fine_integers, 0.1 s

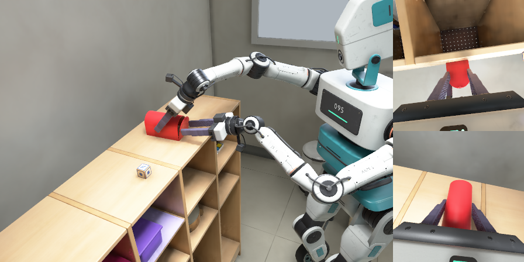R 734 -264 43, 48 -43 -76, -66 -75 0, 74. L 652 -191 43, 73 -65 -22, 67 75 0, 54. Camera 869 799 639, -21 -83 -52, -96 29 -8
73370,-26440,4319,25667,-9690,9368,7360,65160,-19119,4314,6497,17045,-5178,5401

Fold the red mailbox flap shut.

73367,-26431,4316,25666,-9682,9379,6361,65774,-19639,4413,6504,17037,-5181,5399
